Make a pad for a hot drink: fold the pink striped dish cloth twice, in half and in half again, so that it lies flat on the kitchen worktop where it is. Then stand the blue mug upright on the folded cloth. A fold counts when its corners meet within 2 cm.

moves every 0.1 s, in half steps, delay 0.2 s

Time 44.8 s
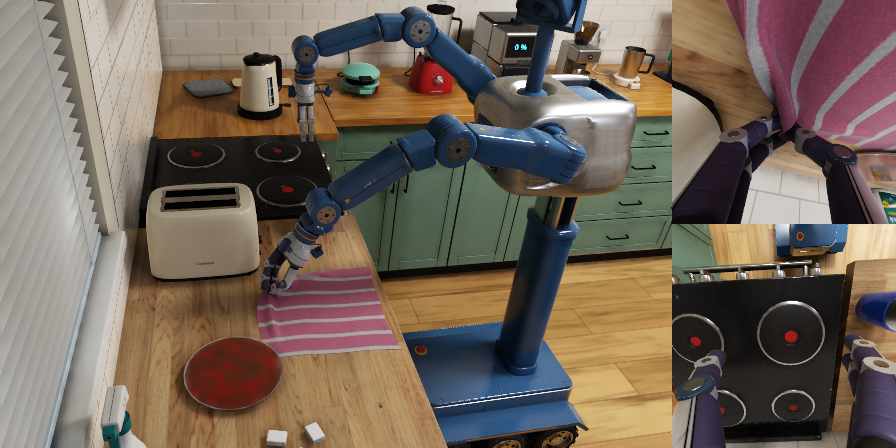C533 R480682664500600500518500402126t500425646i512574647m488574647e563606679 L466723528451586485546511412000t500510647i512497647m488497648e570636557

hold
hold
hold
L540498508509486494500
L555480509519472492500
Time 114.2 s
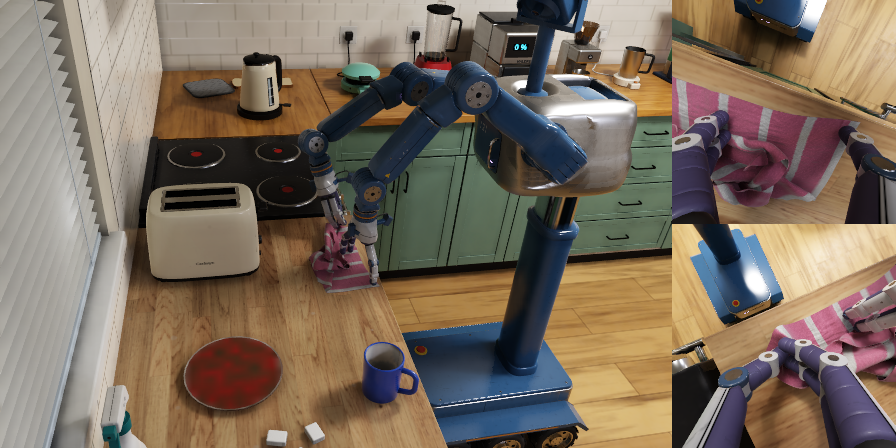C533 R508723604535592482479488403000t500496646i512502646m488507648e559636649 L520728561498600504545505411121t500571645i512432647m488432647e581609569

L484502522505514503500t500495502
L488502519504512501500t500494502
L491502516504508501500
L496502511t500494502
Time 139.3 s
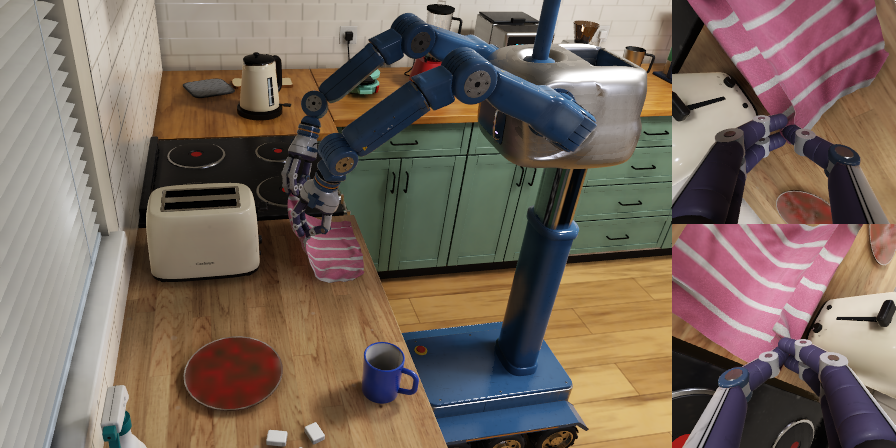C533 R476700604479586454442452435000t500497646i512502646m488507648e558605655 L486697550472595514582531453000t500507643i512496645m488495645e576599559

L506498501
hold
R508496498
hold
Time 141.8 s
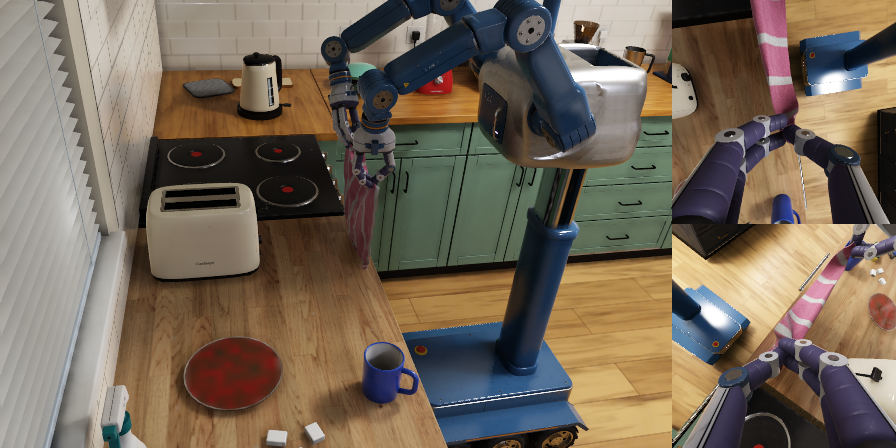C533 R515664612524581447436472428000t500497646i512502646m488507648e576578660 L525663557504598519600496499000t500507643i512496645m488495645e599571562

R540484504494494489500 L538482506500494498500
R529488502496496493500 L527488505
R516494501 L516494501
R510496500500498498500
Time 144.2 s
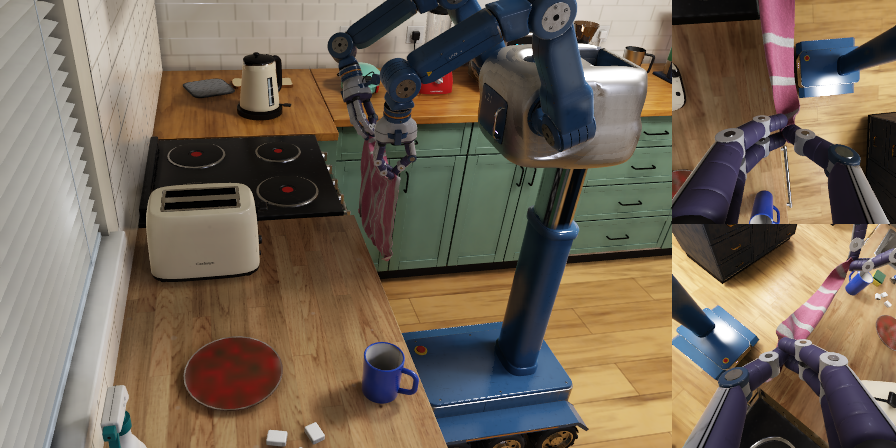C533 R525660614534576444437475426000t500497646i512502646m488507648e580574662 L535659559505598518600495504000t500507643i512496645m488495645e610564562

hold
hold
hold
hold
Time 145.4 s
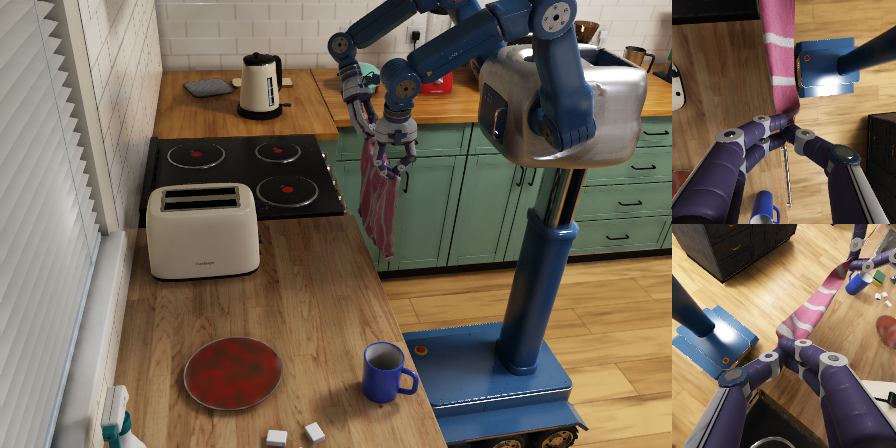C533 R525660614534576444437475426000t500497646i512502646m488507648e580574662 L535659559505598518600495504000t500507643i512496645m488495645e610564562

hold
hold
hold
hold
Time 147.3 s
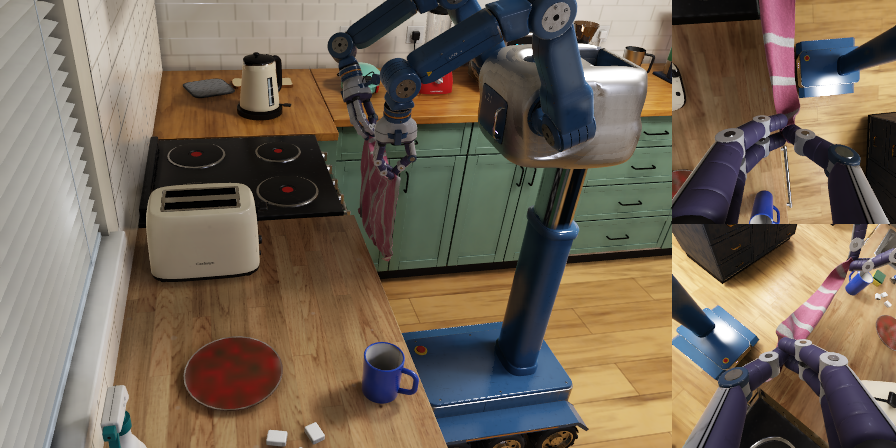C533 R525660614535576444437475427000t500497646i512502646m488507648e580574662 L535659559505598518600495504000t500507643i512496645m488495645e610564562

R529516502498498490500 L529516502502500498500
R527526501498498492500 L527526503
R520538500 L521538502
R512546500 L512546500500502500500
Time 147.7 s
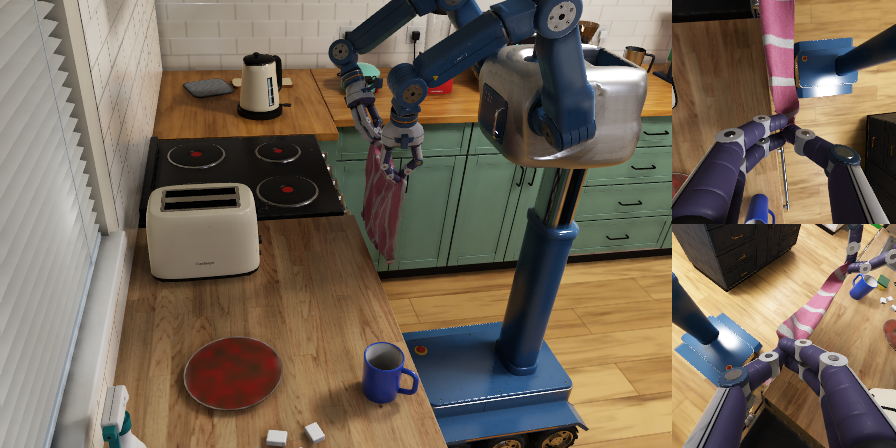C533 R530664615540572443436477426000t500497646i512502646m488507648e578576662 L540663560506598519600494503000t500507643i512496645m488495645e612564560

R506548501 L504548499500504502500
R502548500 L500550500
R498544498 L496546499498502500500
R483530495501502506500 L483530495498504500500
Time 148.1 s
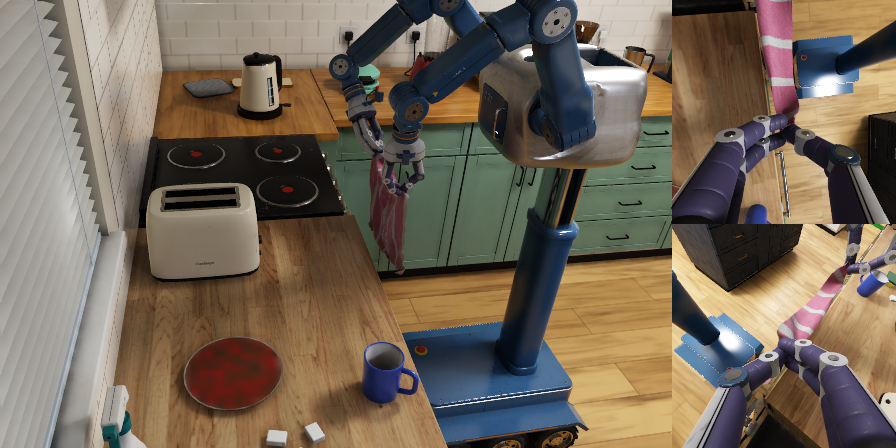C533 R531673615541572443436478426000t500497646i512502646m488507648e575578661 L541672560505598519600494502000t500507643i512496645m488495645e609565559

R468512492505502513500 L466512493500504502500
R459496490506504517500 L455498491500504502500
R459490488506504517500 L455492491500504502500
R459488490506504517500 L455490491500504502500
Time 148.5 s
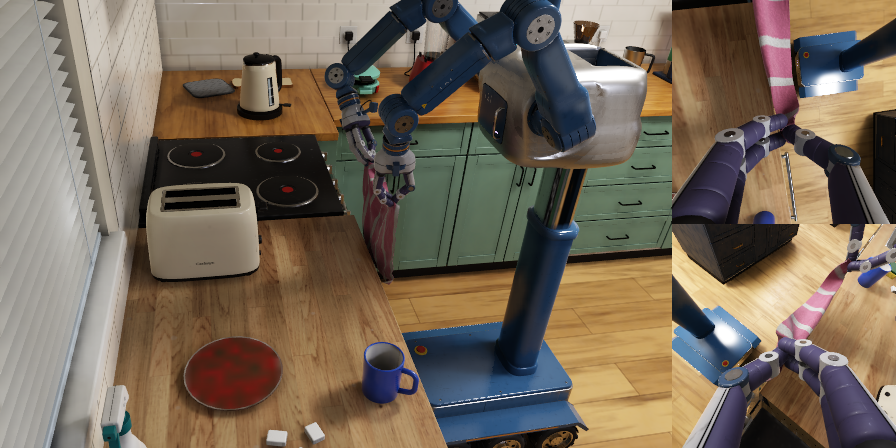C533 R525679614536575444437476426000t500497646i512502646m488507648e571582660 L535678559506598519600494499000t500507643i512496645m488495645e602569559

R457488490506504517500 L455490491500504502500
R457490490505506515500 L453490491
R457492490505508515500 L455492491500504502500
R457492490505508515500 L455494491500506502500
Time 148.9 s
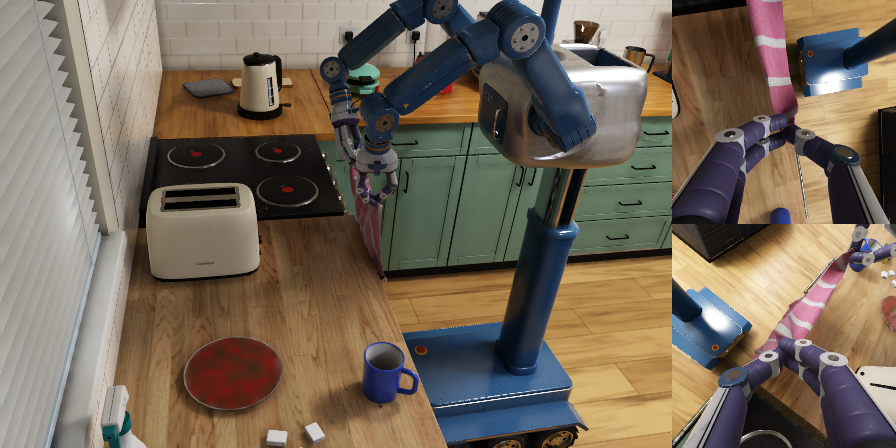C533 R513677611524581447437471428000t500497646i512502646m488507648e571583659 L523676557506598519600495496000t500507643i512496645m488495645e594576560

R459494490505506515500 L455496491498506502500
R462500492505506515500 L458502492499504506500
R462508492503506516500 L458510492498504511500
R463516491503506514500 L462516492498504513500
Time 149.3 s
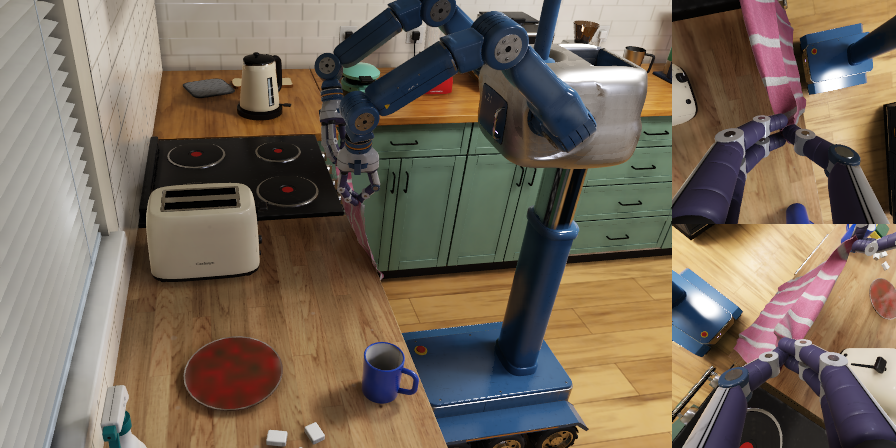C533 R504677609513585449437468429000t500497646i512502646m488507648e570585659 L514676555506598519600496492000t500507643i512496645m488495645e588580560

R465520491503506514500 L462520492497506513500
R465522491501506514500 L462522492497506515500
R463522491501506514500 L462524494497504515500
R466524493503506514500 L464524493497504515500
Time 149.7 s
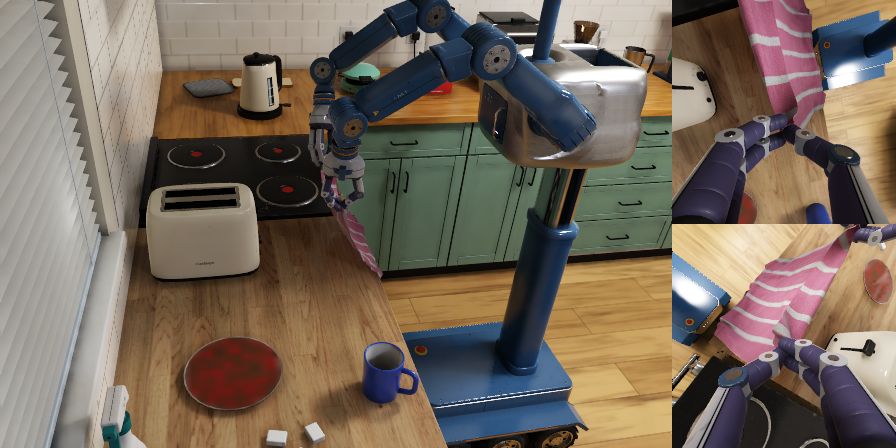C533 R494681608503587451437463431000t500497646i512502646m488507648e567589658 L504680553498599517599504488000t500507643i512496645m488495645e584586560

R468526492503506516500 L466526495497504515500
R474530491501506514500 L470532494497504517500
R478534492500504512500 L474536495497502517500
R480536494500502512500 L478538494497502517500
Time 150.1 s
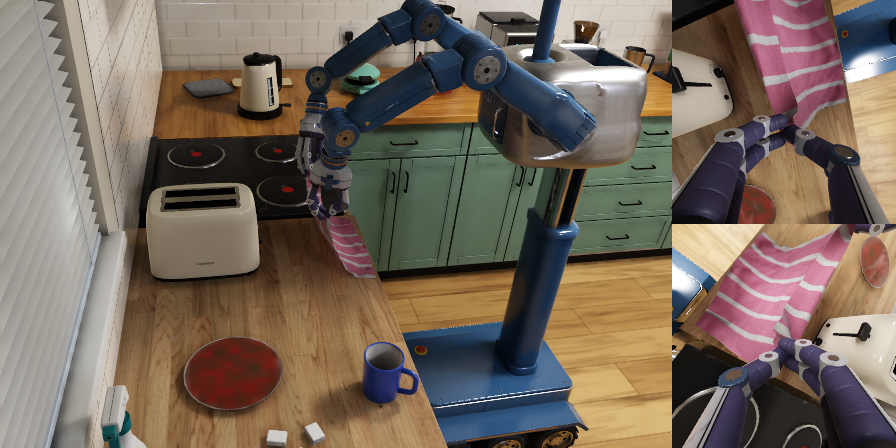C533 R485686606492588453438458433000t500497646i512502646m488507648e563594657 L495685551489598516598513485000t500507643i512496645m488495645e580592560

R482536493500502512500 L481538496497502515500
R487532495500502512500 L483532497497500513500
R489526496500502510500 L485528499498500513500
R493518497500500508500 L491520498498500511500
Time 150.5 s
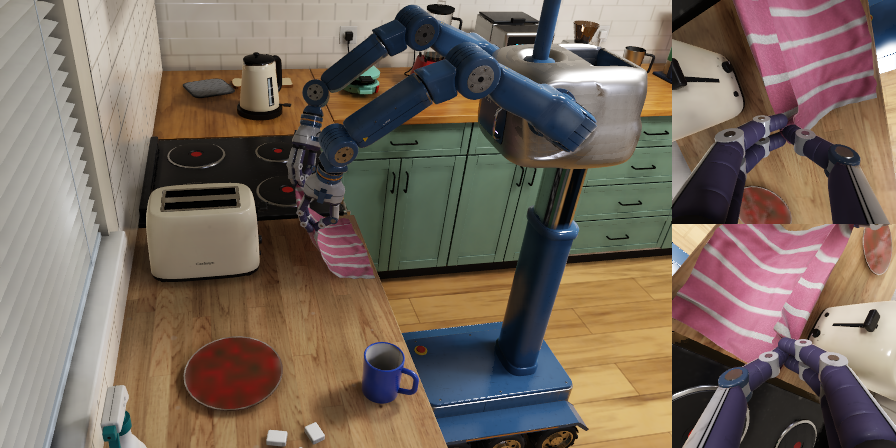C533 R479695605484587454440454435000t500497646i512502646m488507648e560600656 L489694550479597514596523483000t500507643i512496645m488495645e577596559

R500514498499500504500 L496516499497500507500
R505506497499500504500 L500506500499500504500
hold
R510496500
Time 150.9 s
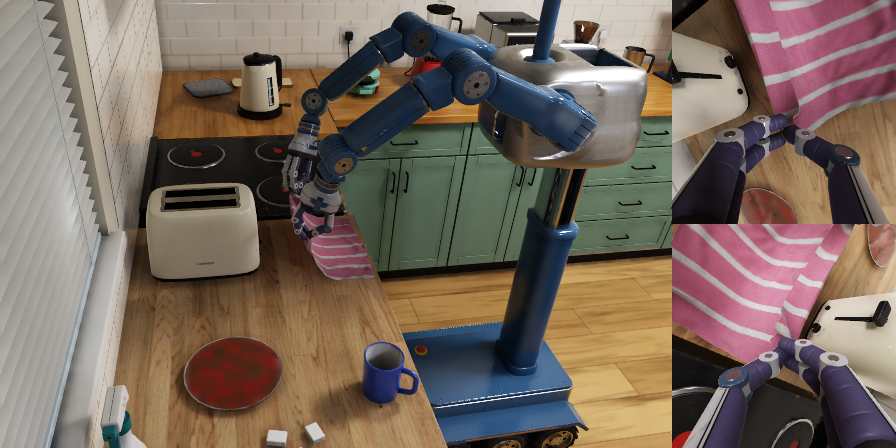C533 R476699604480586454442452435000t500497646i512502646m488507648e558604656 L486698550473596512594529482000t500507643i512496645m488495645e575599559

L508498500
hold
hold
hold
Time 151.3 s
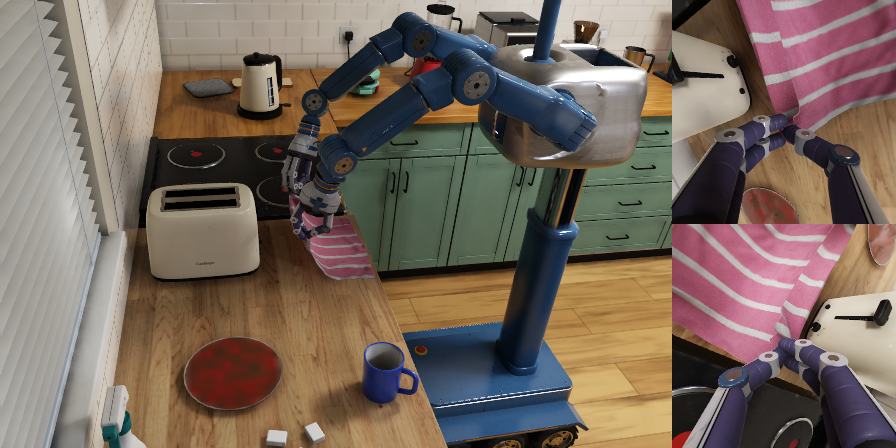C533 R476699604479586454442451435000t500497646i512502646m488507648e558605656 L486698549472595513594530482000t500507643i512496645m488495645e575600559

R512496498
R512502498 L511504502
R512510500500498500500 L513512503498502500500
R513522502502494502500 L513522505498504498500
R513530502505492503500 L511530506496504499500
R519538502507490503500 L518534507495504497500
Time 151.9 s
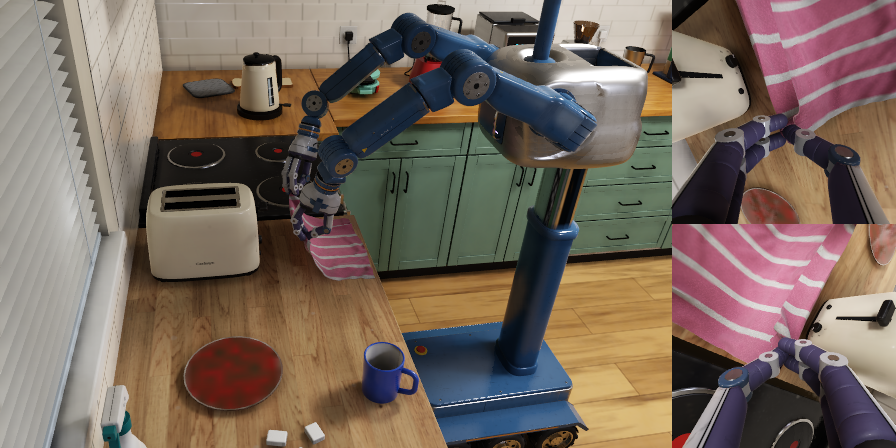C533 R476701604479587455442451434000t500497646i512502646m488507648e558606655 L486700550472595512594529481000t500507643i512496645m488495645e575600559

R525538503508488500500 L528534508496506493500
R536534505509486496500 L539532510496508491500
R542524508509484492500 L548528513497508486500
R547518509510482490500 L551524512497508484500
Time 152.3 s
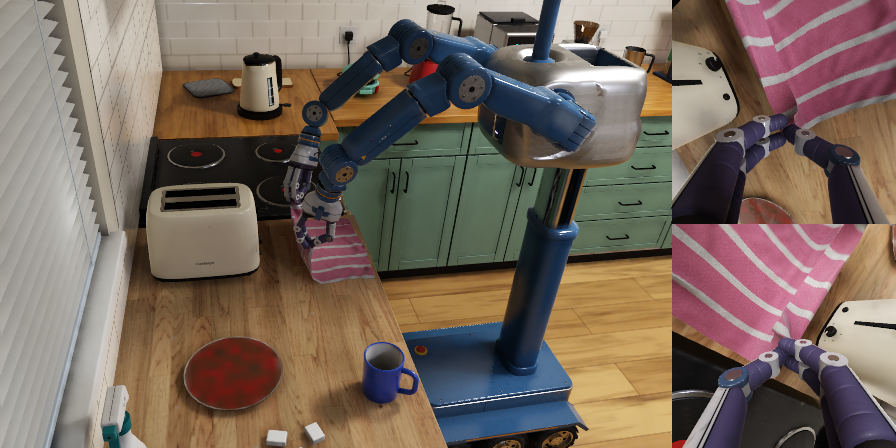C533 R477709605481589458447454429000t500497646i512502646m488507648e557610655 L489706551476596511594526477000t500507643i512496645m488495645e574602560

R546516507512482489500 L551522512499508484500
R550520506511482485500 L551524512497510484500
R555520507507484484500 L551524512498510488500
R559522510507484482500 L551524512496510491500
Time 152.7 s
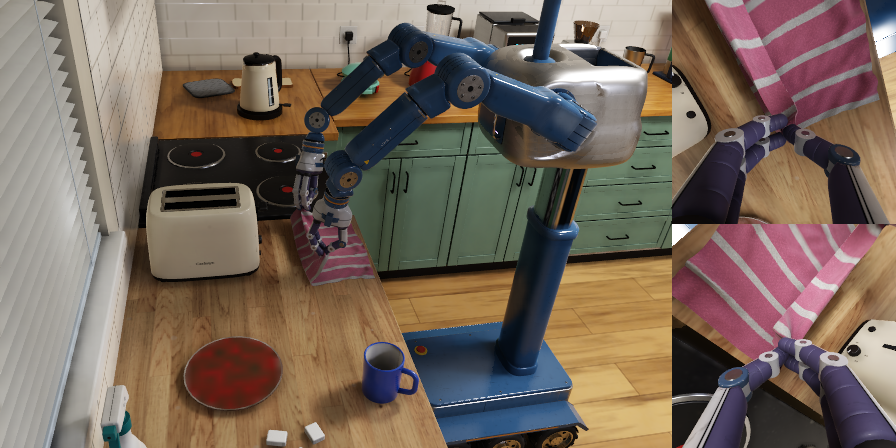C533 R484714607491593464453464419000t500497646i512502646m488507648e557611654 L498712553487599510595516471000t500507643i512496645m488495645e573602562

R559520510507484482500 L549520510496510493500
R557518509507486484500 L547520509496510493500
R551516508505488485500 L540516508496510493500
R542512506503490487500 L532514508497508495500
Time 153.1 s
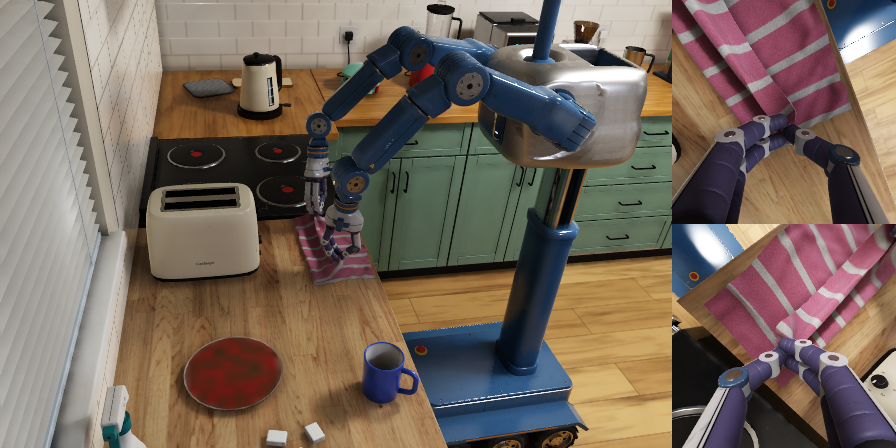C533 R493718609504595469459473413000t500497646i512502646m488507648e557613653 L508718556495600508593508464000t500507643i512496645m488495645e573601563

R534508505502492489500 L526510507499504496500
R529506504503494493500 L519506504499502496500
R523502503501496496500
R516500501
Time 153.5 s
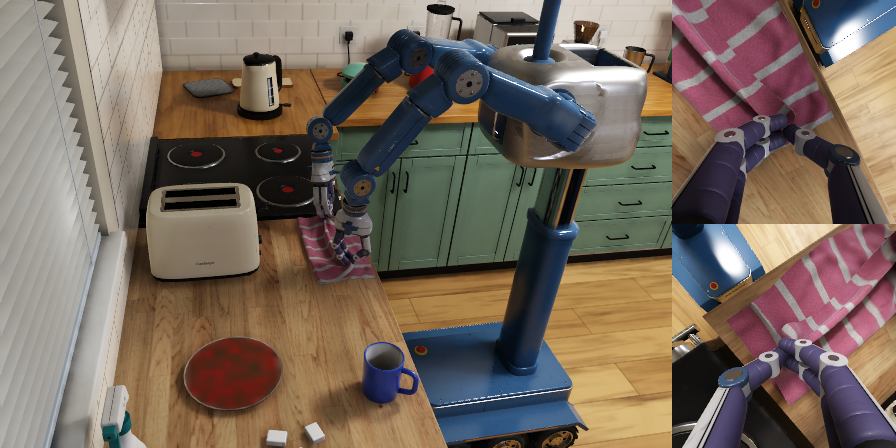C533 R500721610514595473464480409000t500497646i512502646m488507648e556615652 L514721557499600507591503459000t500507643i512496645m488495645e573601564

hold
hold
hold
hold
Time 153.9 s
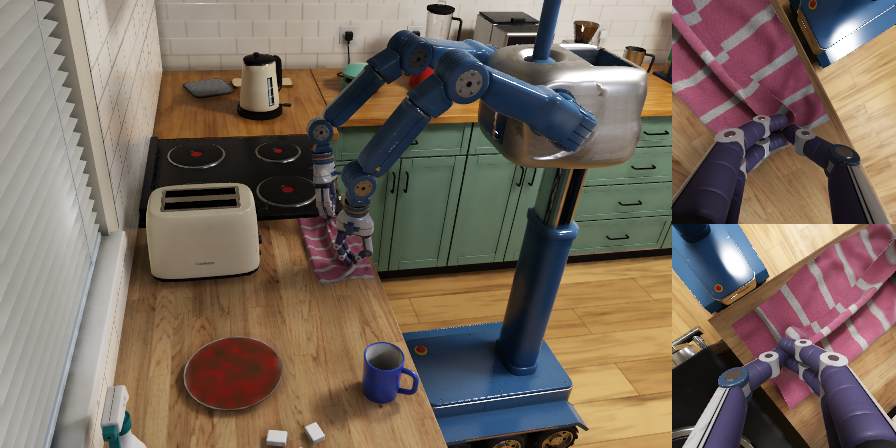C533 R501722610516595474465481408000t500497646i512502646m488507648e556616652 L515722557500600506591502459000t500507643i512496645m488495645e573601564

R510498500 L502498502
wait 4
L504498499
R513492502500498500500 L502496500498502500500
R513484502500494500500 L502490500496506499500
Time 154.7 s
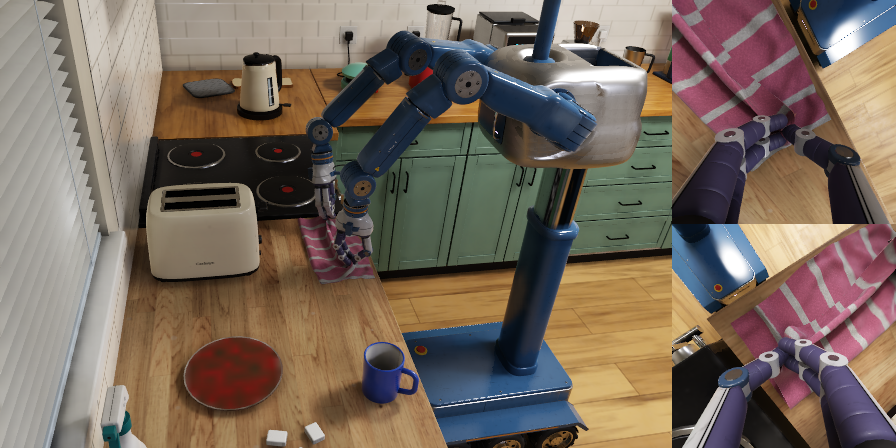C533 R501722610516595474465481408000t500497646i512502646m488507648e556616652 L515722557500600506591502459000t500507643i512496645m488495645e573601565

R513476503502490502500 L500486502494510499500
R513472503502488502500 L500486502493510497500
R513478502502488502500 L500488502493512497500
R512494498502488502500 L498496502493512495500
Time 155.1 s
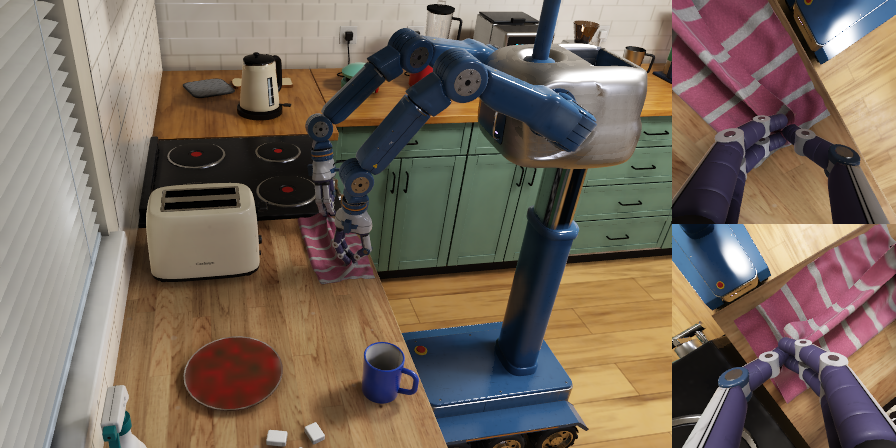C533 R500718610515596476469481407000t500497646i512502646m488507648e557614652 L514720557502600503589500454000t500507643i512496645m488495645e573601566

R509508494500490502500 L496504503491510494500
R508518490498492502500 L496510503493508493500
R508522490496492503500 L499512504493508493500
R506522491497492505500 L499512504493508493500
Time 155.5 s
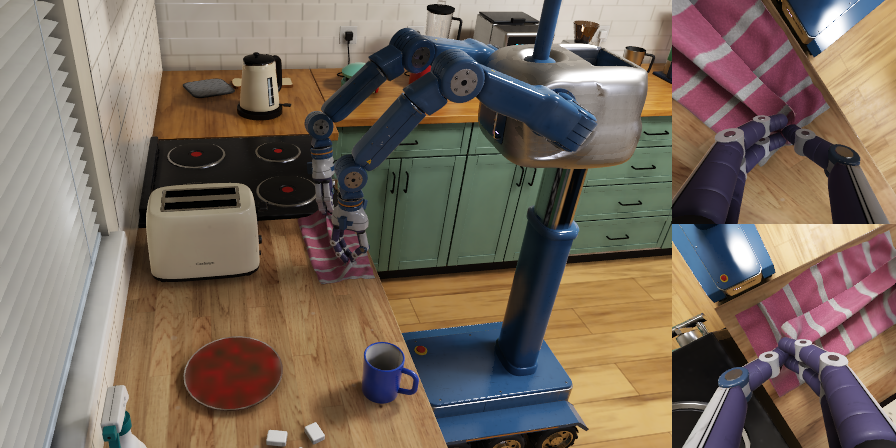C533 R499718609515596478477482404000t500497646i512502646m488507648e557615651 L513721557506600497585493447000t500507643i512496645m488495645e571603569

R508522490497494505500 L499512506494508493500
R508518488497496505500 L498510509495504495500
R508516488496498503500 L495510507495502495500
R507516486495500503500 L493510507
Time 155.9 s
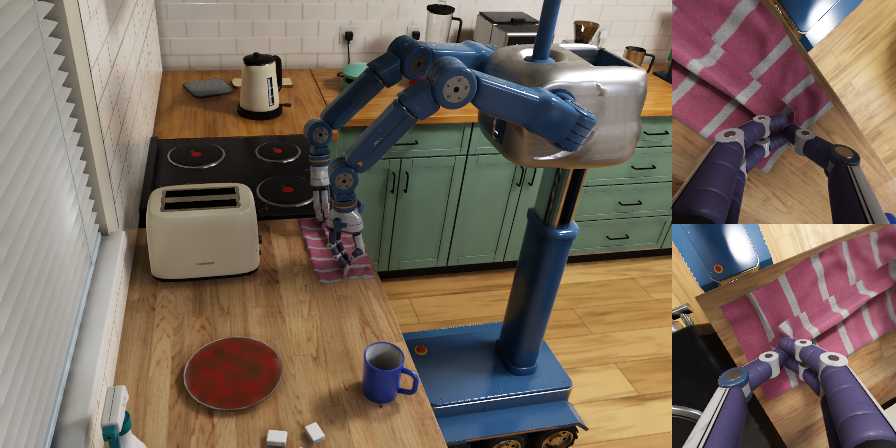C533 R497722607512596477481479404000t500497646i512502646m488507648e557618650 L512723558511599493582487444000t500507643i512496645m488495645e569607571

R510516490495500503500 L494510509497500496500
R513516491496500503500 L494510509497500496500
R515512495498500502500 L499508506497500496500
L505502503
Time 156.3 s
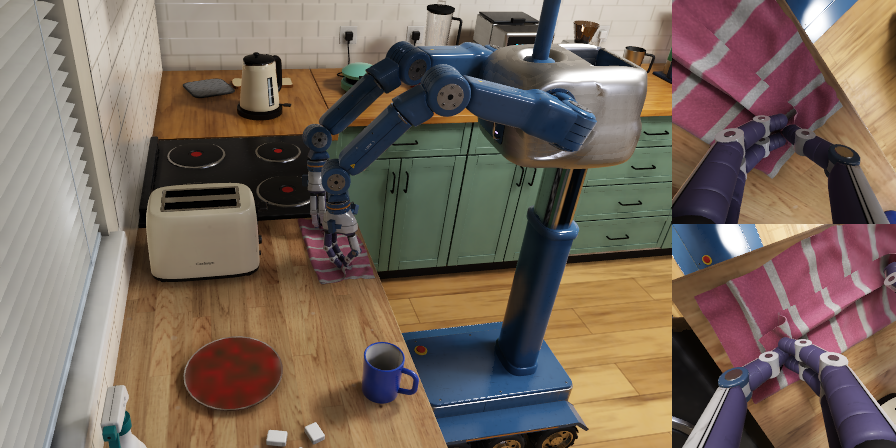C533 R495724603508596473483475405000t500497646i512502646m488507648e556622650 L510726559514599490581483444000t500507643i512496645m488496645e568612573

hold
R526506509499500496500
L509498502
hold
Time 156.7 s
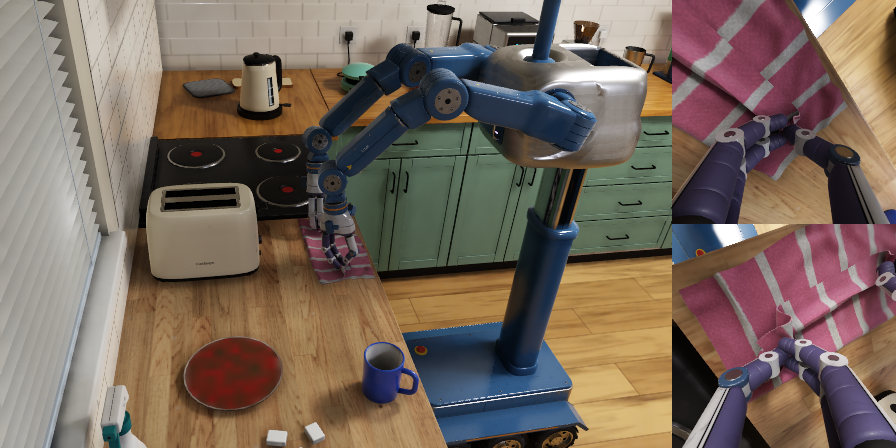C533 R493725601505596472483474405000t500497646i512502646m488507648e556623649 L509727560514598489581482444000t500507643i512496645m488496645e567615574

hold
hold
R528508508t500504498i500501500m500496498 L513500502t500501501i500498501m500497501
Rt500472506i500532506m500527504 Lt500529507i500470506m500469506
Rt500445503i500553504m500553502 Lt500549505i500447504m500447504
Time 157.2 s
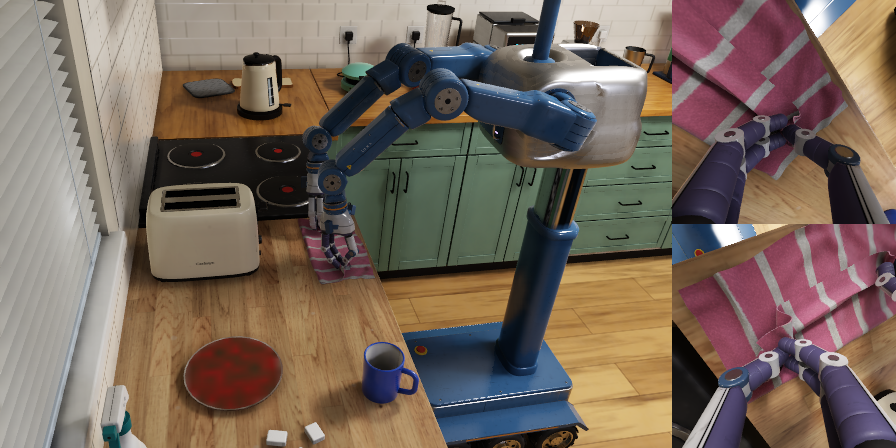C533 R493725601505596472483473405000t500497646i512502646m488507648e556623649 L509726560514598489581482444000t500507643i512496645m488495645e567615574

Rt500438500i500559501m500560499 Lt500552501i500442500m500443500
Rt500451493i500541496m500543495 Lt500539496i500452495m500457496
Rt500460489i500525494m500522494 Lt500523495i500462491m500469492
R522518510501500494500t500469488i500512496 Li500473491m500487496
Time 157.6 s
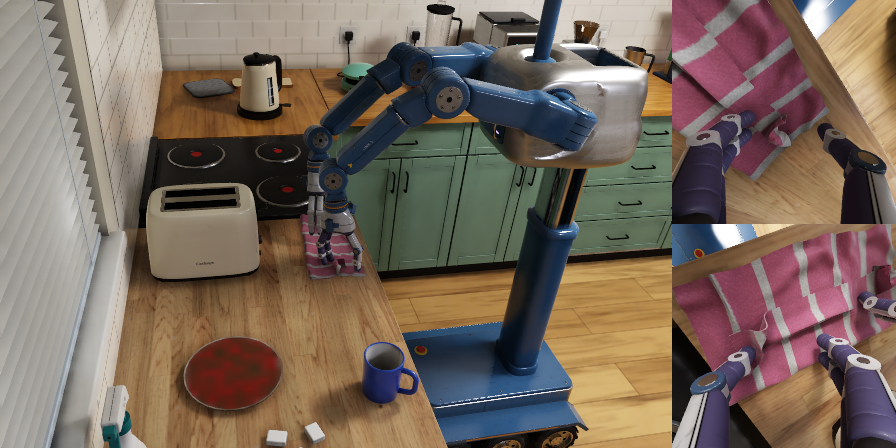C533 R494724601505596472483473405087t500451651i512553652m488556651e556623649 L509725560513598489581483444087t500554649i512452651m488447650e567614574

Rt500476489 Lt500505499i500483493m500498499
Rt500483491 Lt500502500
R524510509t500490495 Lt500500501i500498499m500506502
Rt500497499 Lt500499500i500507503m500506502
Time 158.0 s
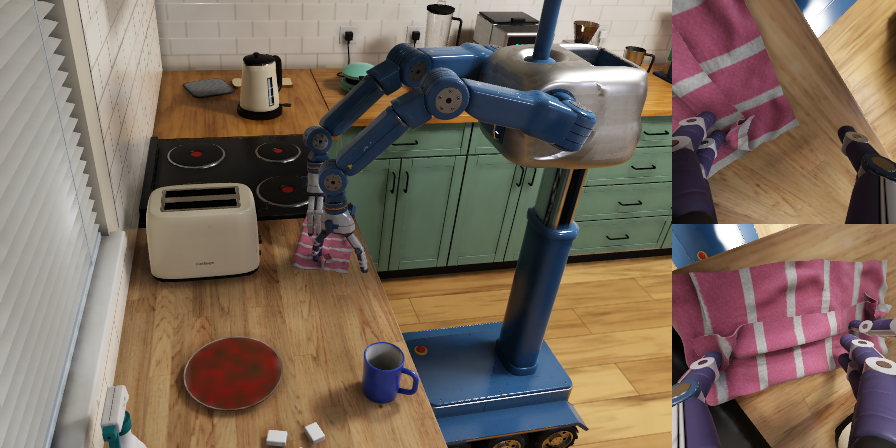C533 R494725601506596473482475405126t500418640i512570647m488570647e556623649 L508726560513599489581483444126t500570645i512418641m488428645e567614574

Rt500504503 Li500512505m500506502
Rt500507505 Li500513505m500506502
R522504508t500510506 Li500510504m500506502
R520490510t500511506 L513492502i500508503m500505502
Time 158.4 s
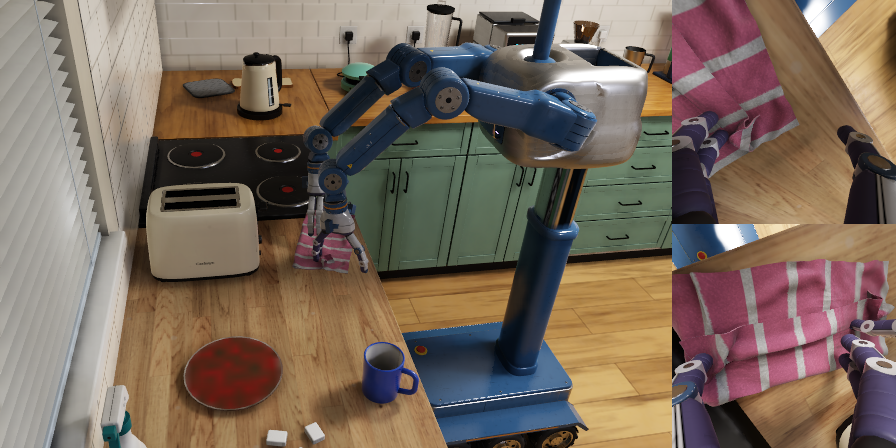C533 R494725602506596473482474405126t500416639i512570647m488570647e556623649 L508726560513599489581483444123t500569645i512426644m488431646e567614574

R519474512t500512506 L512476500i500507503
R515464513499504496500 L510466500500498498500m500501500
R517464513499510496500t500504501 L508466498502496502500i500501500m500498499
R517472513499520494500t500501500 L506472499505492503500i500498499m500497499
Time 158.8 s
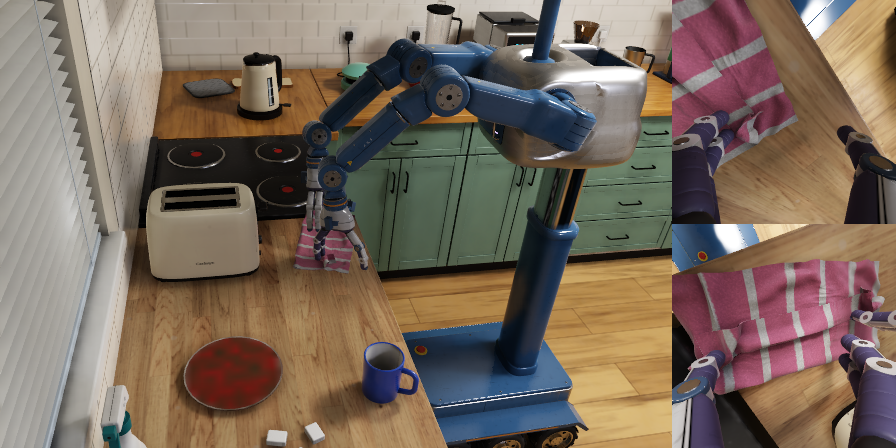C533 R493720602506596472482474405126t500427645i512570647m488570647e557620650 L508723559514598489581482444118t500569645i512433647m488435648e567613574

R516486509498528490500 L502480498506486507500i500498499
R515496505498532488500 L502488498506484507500
R513496503498534490500 L499490496508484509500
R513494503498534490500 L497488495508484509500
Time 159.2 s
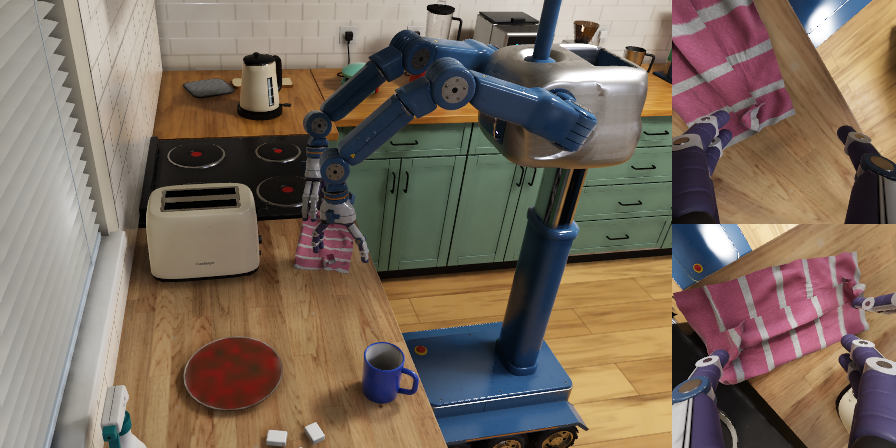C533 R492715603504595470466473410124t500429646i512570647m488570647e557615650 L508718559511599493586487450119t500569645i512433647m488433647e569608573

R513492503498534490500 L497488495506484509500
R511492504498534490500 L497486496506484509500
R509492502498534492500 L497488496508484509500
R509492502498534492500 L495488495508484509500
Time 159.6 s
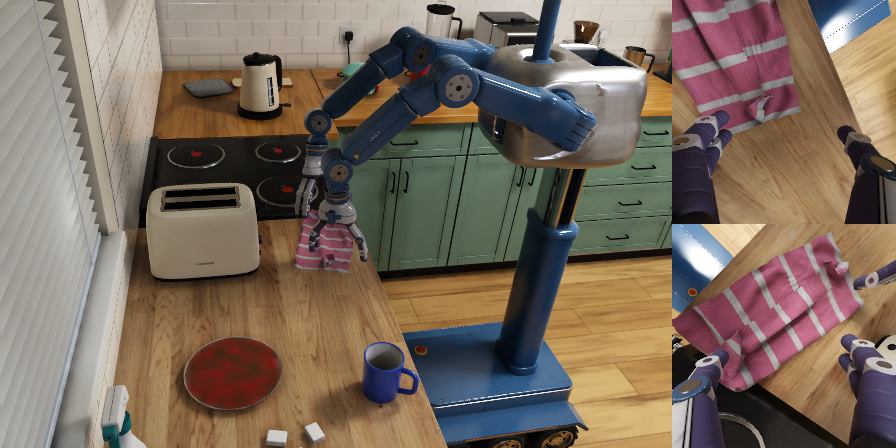C533 R491713604502595468441475423124t500429646i512570647m488570647e558613651 L506716558505600499592495461119t500569645i512433647m488433647e570605569

R508490500498532492500 L497490495506484509500
R508490500496528493500 L499490496506486509500
R508492500497522495500 L502490498506490507500
R508494500497514496500 L502494500503494504500
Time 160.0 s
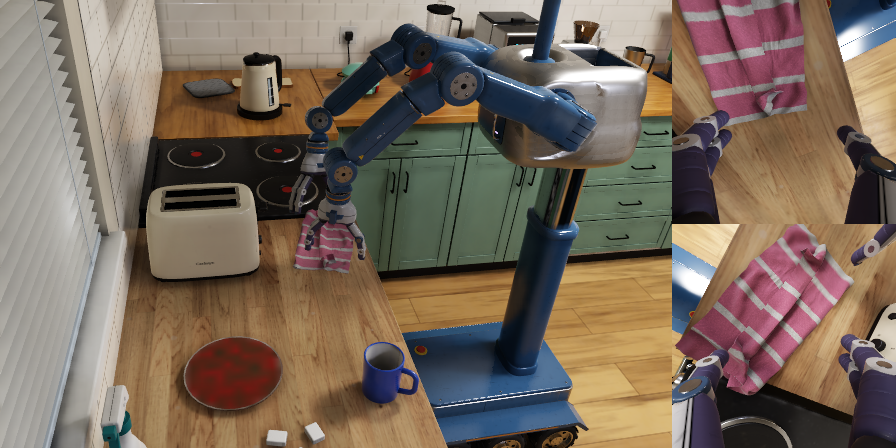C533 R490712604499595468424478438124t500429646i512570647m488570647e558611651 L504714557499600504596502471119t500569645i512433647m488433647e572603567

R510496500
hold
L504498501
hold
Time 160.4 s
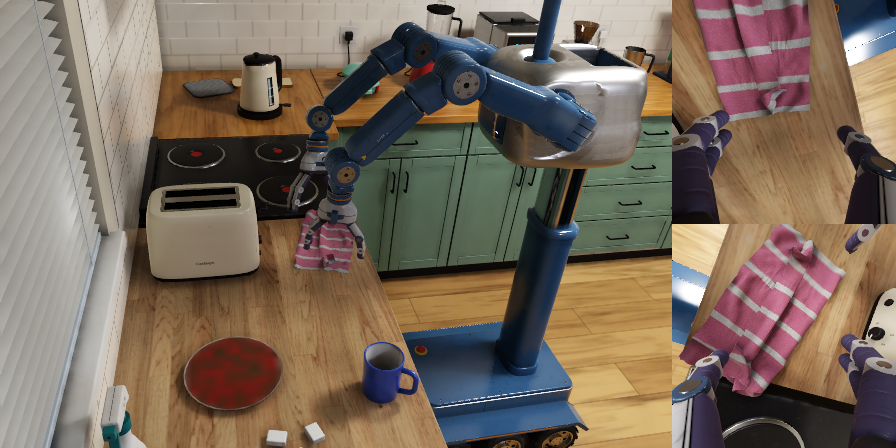C533 R490711604498594467419479446124t500429646i512570647m488570647e559610651 L503713556497600506597504474119t500569645i512433647m488433647e572602566

R512496500500500500500 L498500498500490502500
L489506496499476504500
L483510495497466505500
L478510494497464507500
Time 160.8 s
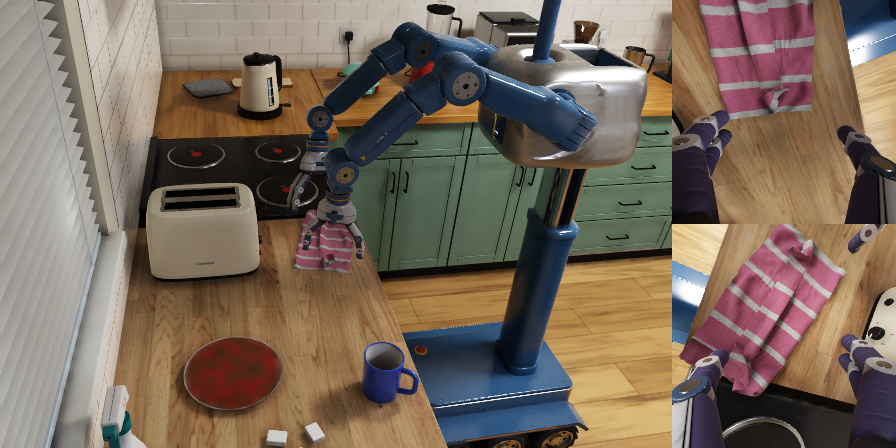C533 R490711604497594467419479446124t500429646i512570647m488570647e559610651 L502714556496600506598505479119t500569645i512433647m488433647e572603566

L479512496497464507500
R512498500 L481512496497464505500
L485514497497464505500
L487516498497464505500
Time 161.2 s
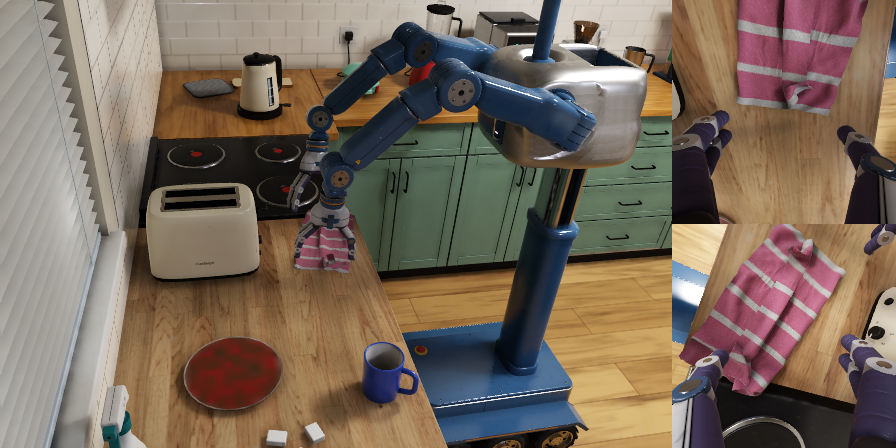C533 R490711604497594467418479446124t500429646i512570647m488570647e559610651 L497717555492600502600508505119t500569645i512432647m488433647e570607566

L485526507496466503500
L484540520498470498500
L490540533499480494500
L502532540
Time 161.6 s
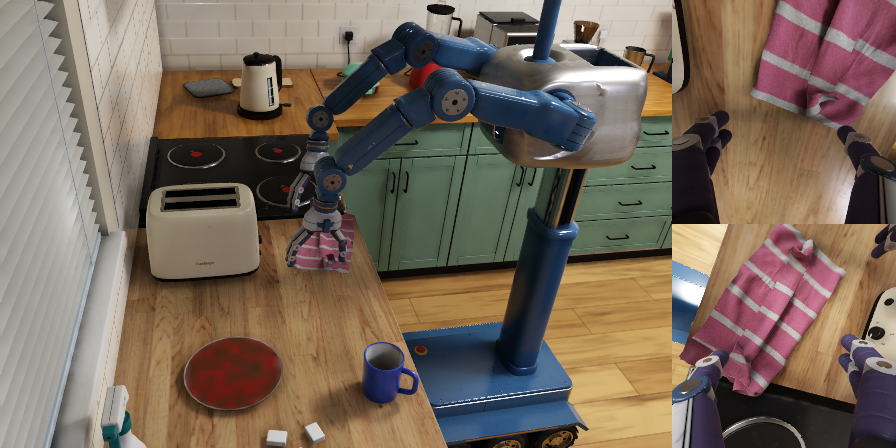C533 R490711604497594467418479446124t500429646i512570647m488570647e559610651 L490722555490599497594511531119t500569645i512432647m488433647e567616568

L519522531
hold
hold
L537516503
